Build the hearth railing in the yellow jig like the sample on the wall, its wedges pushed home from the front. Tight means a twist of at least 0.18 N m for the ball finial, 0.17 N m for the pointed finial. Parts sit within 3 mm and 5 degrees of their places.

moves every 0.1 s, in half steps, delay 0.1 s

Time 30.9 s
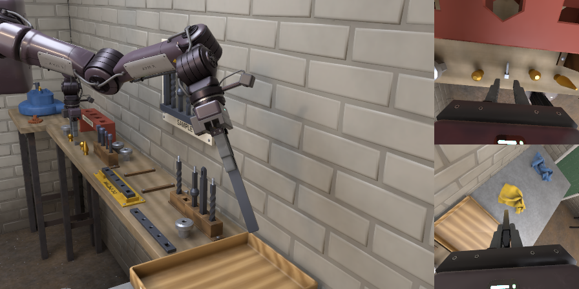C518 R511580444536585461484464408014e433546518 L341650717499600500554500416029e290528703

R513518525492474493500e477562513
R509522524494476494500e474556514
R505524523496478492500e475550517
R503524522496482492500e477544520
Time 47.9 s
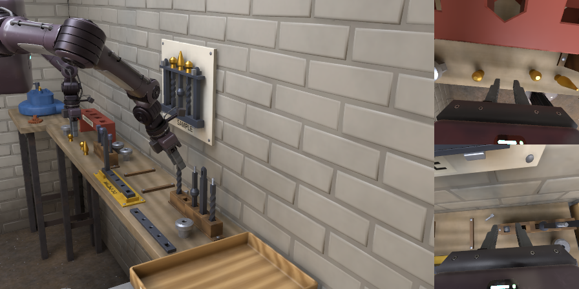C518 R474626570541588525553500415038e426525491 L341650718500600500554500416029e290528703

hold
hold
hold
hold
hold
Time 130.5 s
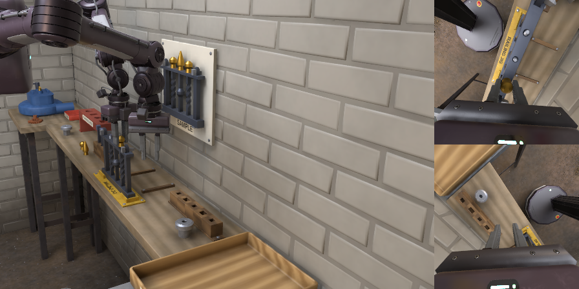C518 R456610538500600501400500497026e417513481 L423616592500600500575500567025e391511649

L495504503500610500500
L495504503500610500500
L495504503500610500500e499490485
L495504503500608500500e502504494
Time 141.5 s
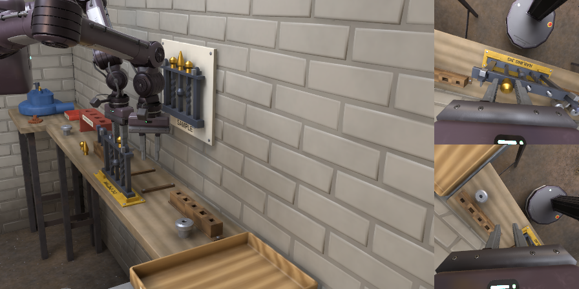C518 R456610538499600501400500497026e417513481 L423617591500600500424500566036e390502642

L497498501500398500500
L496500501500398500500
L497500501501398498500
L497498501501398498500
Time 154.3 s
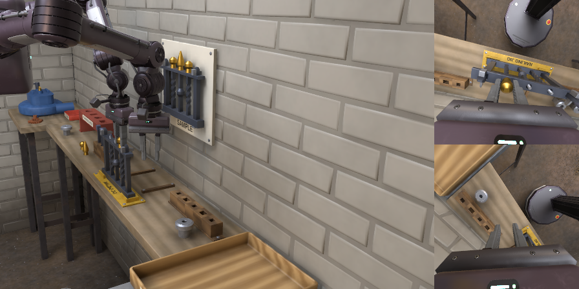C518 R456610538499600501400499497026e417513481 L423617591500600500439499579025e389500640

L497498501500502500500
hold
L497498501500500500511
hold
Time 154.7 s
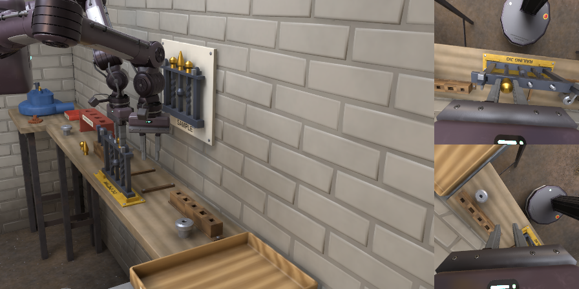C518 R456610538499600501400499497026e417513481 L423617591500600500445500583025e389499640

hold
hold
L496500501500500500510
L485500495
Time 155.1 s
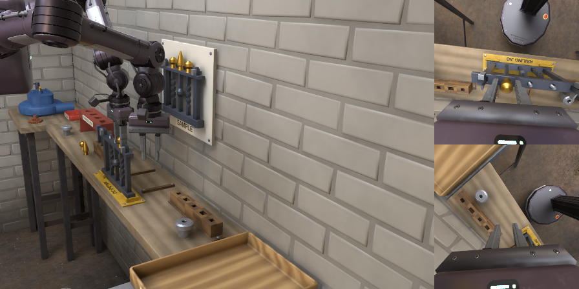C518 R456610538499600501400499497026e417513481 L423617591499600500445500583042e389499640

L470498488
L444498483
L423498484501498498500
L418498500501482498500
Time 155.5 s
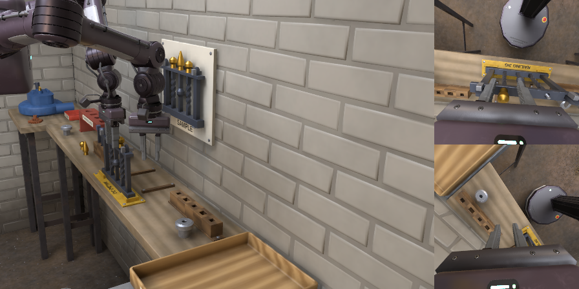C518 R456610538499600501400499497026e417513481 L414617588499600500444500583046e389499640

L426500519500462500500
L434500539499446502500
L442500554500436500500
L445500568500432500500
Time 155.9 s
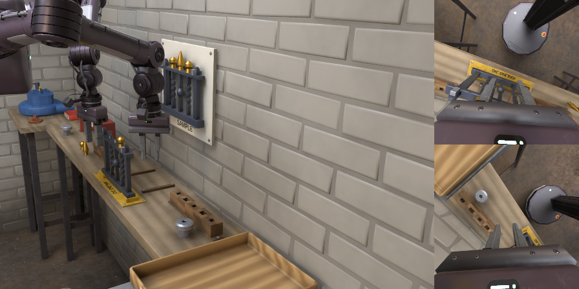C518 R456610538499600501400499497026e417513481 L399617593500600500421500561046e388499648

L447498577500432500500
L447498581500432500500
L448500584500432500500
L449500582500432500500
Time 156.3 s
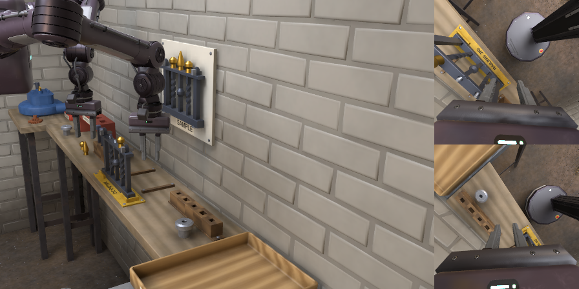C518 R456610538499600501400499497026e417513481 L387617610500600500401500513046e382501665

L447500581500434500500
L447498581502434501500e432530595
L450498580502434501500e413556608
L449500582500432500500e388564606
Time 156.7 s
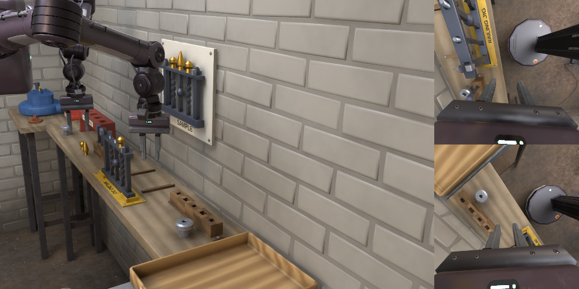C518 R456610538499600501400499497026e417514481 L376617628500600500408500462046e369504686

L448500584500432500500e371558589
L450504585500434500500e358544570
L455506584502434501500e357532549
L459512579502432501500e354534531
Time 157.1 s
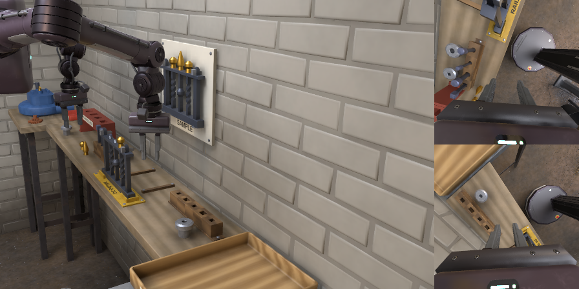C518 R456610538499600501400499497026e417513481 L365618646500600500439500421046e340517706

L466518577500432500500e360536514
L473524580500434500500e374530498
L477530581502432501500e396528488
L481536580502432501500
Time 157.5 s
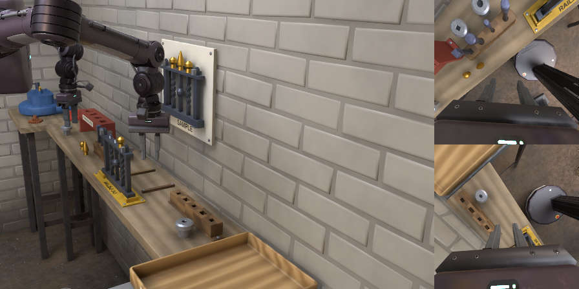C518 R456610538500600501400500497026e417513481 L358622664500600499487500401046e308524708

L486544578500434500500
L493548578501434498500
L495550578502432501500
L495552577502434501500
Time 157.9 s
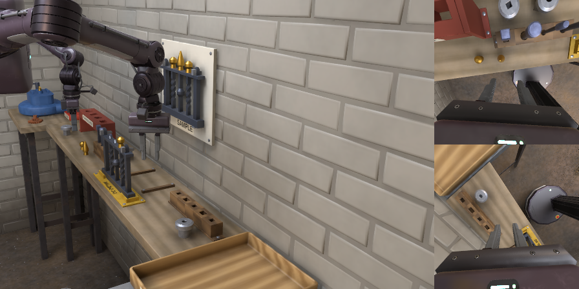C518 R456610538499600501400500497026e417513481 L355632682500600500538500408046e294527705

L497552577501434498500
L496548575501436498500
L496544568502442501500
L496534549502456501500
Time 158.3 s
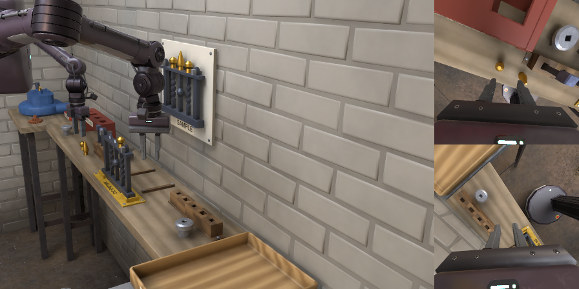C518 R456610538499600501400500497026e417513481 L354644699500600500578500438046e295528705

L498520531501472498500
L498508512501486498500
L499500502
hold
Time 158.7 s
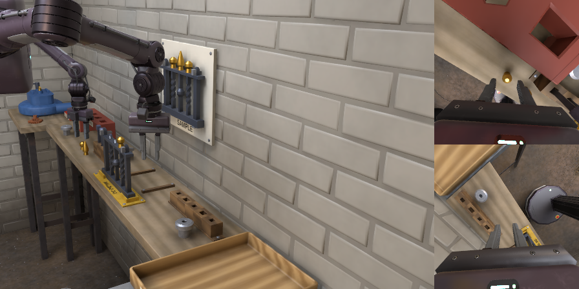C518 R456610538499600501400500497026e417513481 L354648705500600500589500454046e298528706

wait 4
L499498497
hold
hold
L501512498
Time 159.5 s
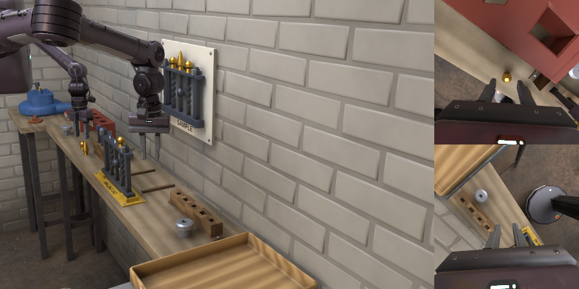C518 R456610538499600501400500497026e417513481 L354648705500600501588500453046e298528706

L501526498
L498538499
L498544499e530518504
L497536497e520518503
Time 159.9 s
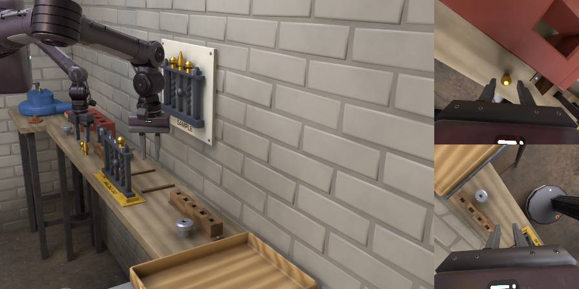C518 R456610538499600501400500497026e417513481 L354653705500600501588500453046e302530707

L497522497e516514501
L498510499e508506501
L498502499
hold
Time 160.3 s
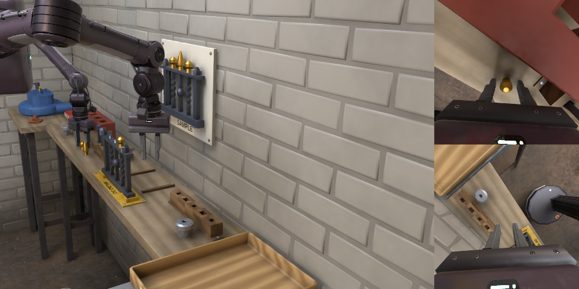C518 R456610538500600501400500497026e417513481 L354660705500600501588500453046e305533707

hold
L498498499500500500460
L498498499500500500460
L498498499500500500460
hold
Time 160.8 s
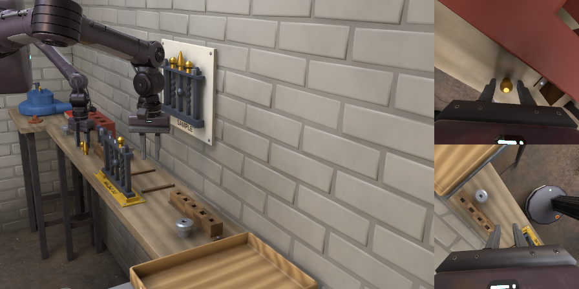C518 R456610538499600501400499497026e417513481 L354659705500600501588500453046e305533707

L499498497500500500464
hold
hold
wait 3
L498486499
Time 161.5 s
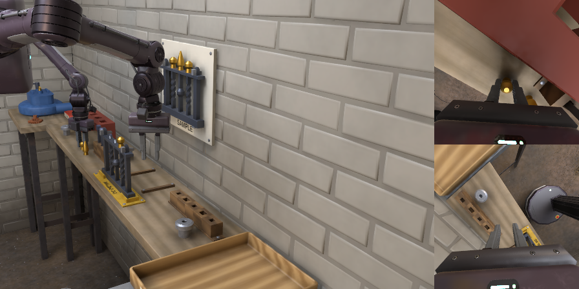C518 R456610538499600501400500497026e417513481 L354659705500600500588500453025e305533708

L499470496
L505448485500494500500
L513434468500486500500
L522434446500476500500
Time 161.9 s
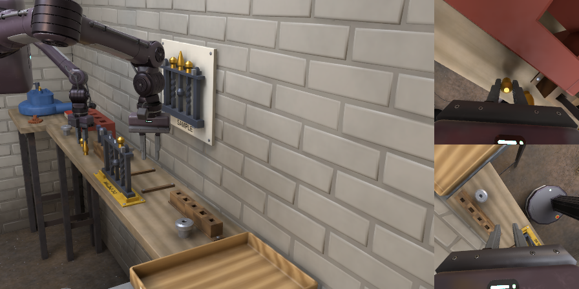C518 R456610539499600501400500497026e417513481 L355653703500600500589500455025e301531707

L531440428500468500500
L538446420500464500500
L538448418499464502500
L536448419499464502500
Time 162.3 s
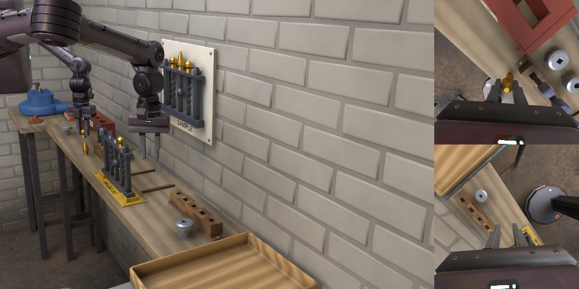C518 R456610538500600501400500497026e417513481 L362640689500600501597500476025e302529707

L534448419500462500500e563496509
L534448419500462500500e572498505
L536448419500462500500e582498502
L535448417500462500500
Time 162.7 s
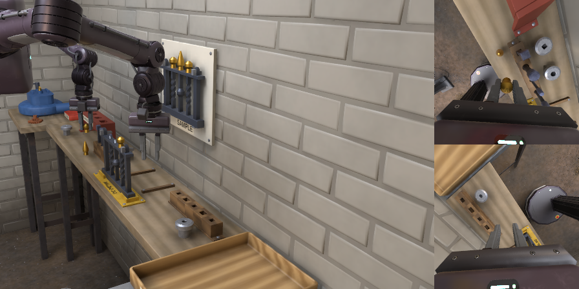C518 R456610538499600501400499497026e417513481 L371628671500600501600500504025e314529709

L536448419500464500500e596486492
L536448419497462501500e605464483
Re503498503 L536448419500462500500e609444471
L534448419500462500500e606430460
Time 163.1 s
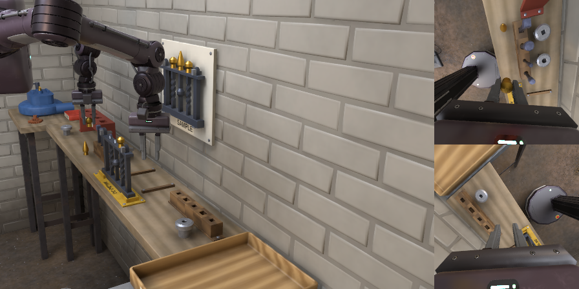C518 R456610538500600501400500497026e417513481 L379617653500600500595500532025e335525707

L536450419500462500500e600426447
L542458419500460500500e593434437
L547468417498456499500e586446428
L555488419498454499500e579474428
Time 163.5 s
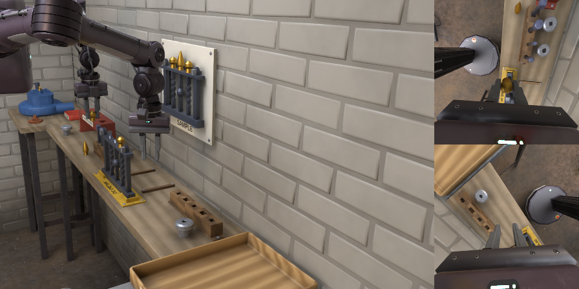C518 R456610538499600501400499497026e417513481 L388606636500600501582500558025e358510696

L559508427498456499500e575508428
L559526438498460499500e563526439
L554536453498464499500e550532447
L537532470501474498500
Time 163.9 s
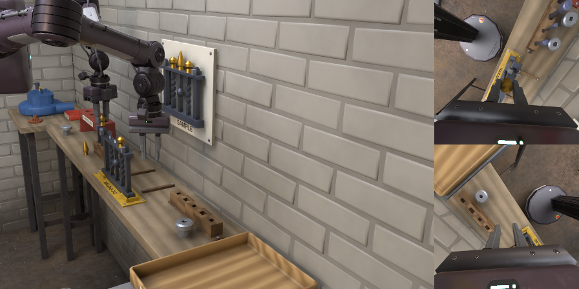C518 R456610538499600501400500497026e417513481 L402608619499600500558500581025e375509681

L520520486501486498500
L506508496
hold
hold
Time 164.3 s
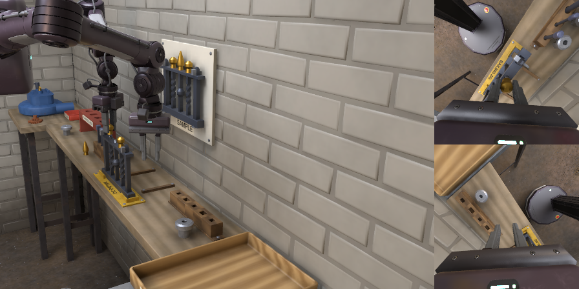C518 R456610538499600501400499497026e417513481 L408613615499600500547500588025e380513675

hold
hold
hold
hold
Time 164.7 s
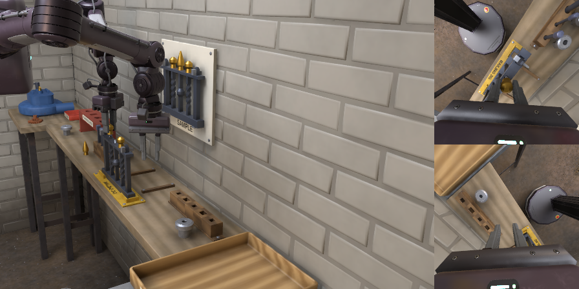C518 R456610538499600501400499497026e417513481 L408613615499600500547500588025e380513675

L495498503
hold
L497498503
L497498503500498500500
hold
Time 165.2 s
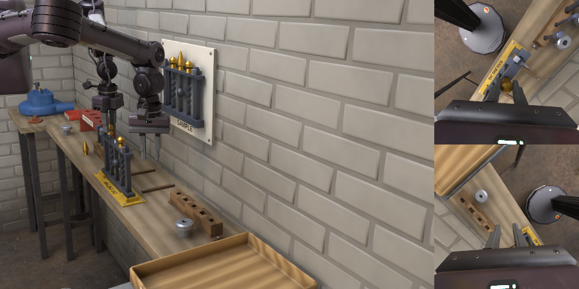C518 R456610538499600501400499497026e417513481 L408613615499600500547500588025e380513676

L497502501
L497508501
L497512501
L497512501
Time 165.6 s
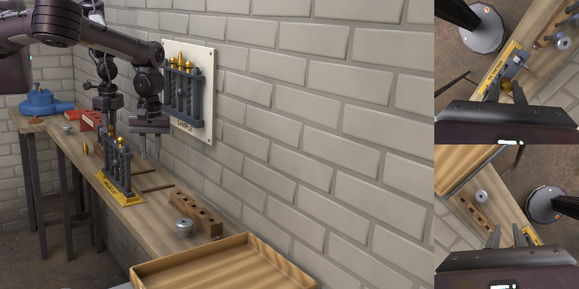C518 R456610538499600501400499497026e417513481 L408614615499600500547500588025e380514676

L497510501
L496508501
L496504501498524499500
L496504501498568499500
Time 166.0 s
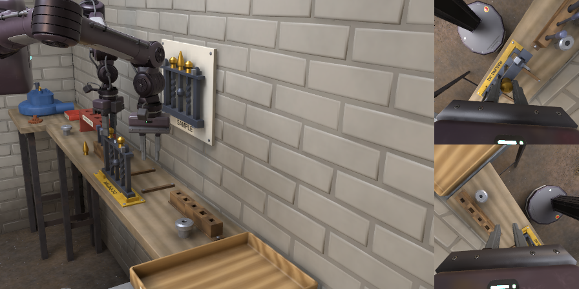C518 R456610538499600501400499497026e417513481 L408616615499600500547500588025e380515675

L496504501500596500500e505476485
L496504501500606500500
L497504501500608500500e504472482
L497504501500606500500
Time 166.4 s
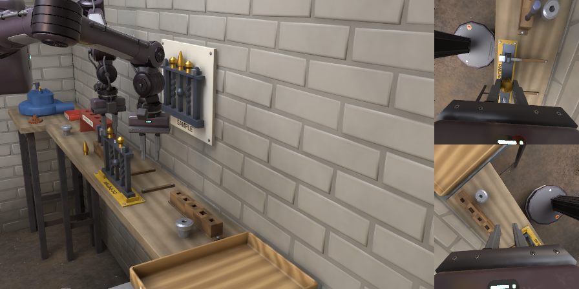C518 R456610538499600501400499497026e417513481 L408616615500600500590500543025e381510673

L496504501500606500500
L495504503500606500500e503472480
L495504503500606500500
L495504503500608500500
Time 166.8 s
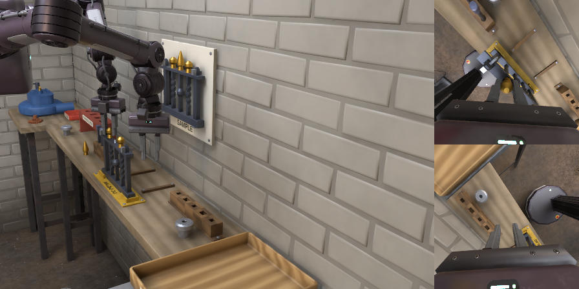C518 R456610538499600501400499497026e417513481 L408616615501600500594500465025e381504670

L495504503502608501500e505474474
L495504503502606501500
L497504503500606500500e502474469
L497504503500606500500
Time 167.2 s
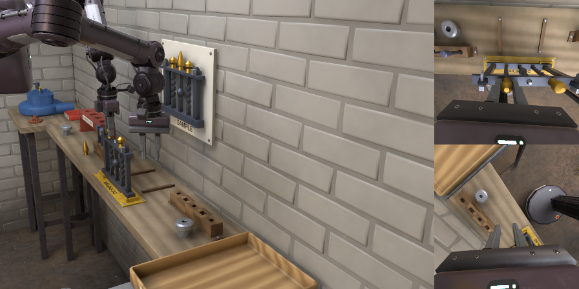C518 R456610538499600501400499497026e417513481 L408616615501600500539500408025e381498665

L495504503502608501500
L495504503502608501500e503494484
L497504503500606500500e503504497
L497504503500606500500e503504497
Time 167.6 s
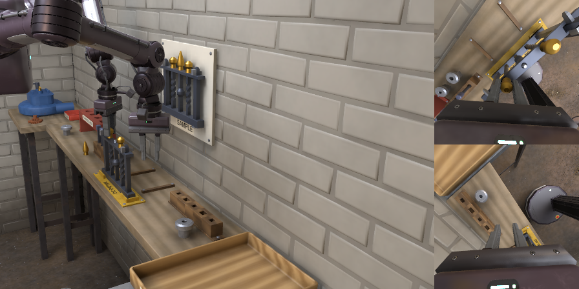C518 R456610538499600501400499497026e417513481 L408616615500600500460500408025e381493661

L495504503500606500500e504506499
L495504503501608498500e504504495
L497504503501606498500e504506495
L497504503500606500500e504510501
